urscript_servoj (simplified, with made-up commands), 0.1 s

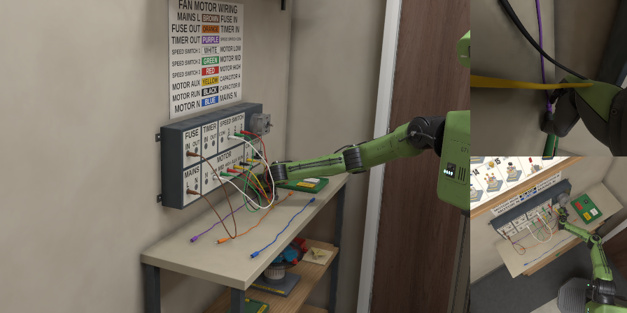R joints 0 62 64 -65 25, 318 -789 2, -55 -58 -60, 72 -70 2, 8, tips 16 31 106, 18 64 108, 7 44 74, -10 40 66. Torso joints 666. Base. Camera 1150 919 647, -37 -89 -25, -93 38 2
servoj([0.0062, 1.0878, 1.1231, -1.1308, 0.4390])
rq_move(233)
set_thumb([0.016, 0.031, 0.106])
set_index([0.018, 0.064, 0.108])
set_middle([0.007, 0.044, 0.074])
set_ring([-0.010, 0.040, 0.066])
set_torso([0.666])
set_base([0.000, 0.000, 0.0000])

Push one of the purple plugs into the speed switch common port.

servoj([0.0037, 1.0844, 1.1179, -1.1237, 0.4375])
rq_move(245)
set_thumb([0.017, 0.034, 0.106])
set_index([0.019, 0.059, 0.108])
set_middle([0.007, 0.044, 0.073])
set_base([0.000, 0.000, -0.0001])
